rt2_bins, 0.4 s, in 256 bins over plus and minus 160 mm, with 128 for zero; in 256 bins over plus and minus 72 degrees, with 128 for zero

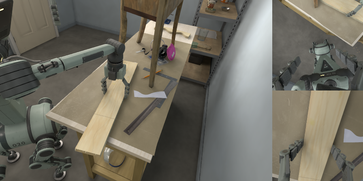R 595 -266 19, 0 0 -100, 82 -58 1, 91. L 407 28 274, 0 0 -100, 0 -100 0, 116. Camera 421 -824 558, 34 67 -66, 92 -39 8

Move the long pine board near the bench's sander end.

0 91 108 156 129 129 116 102 128 128 128 128 128 128 0
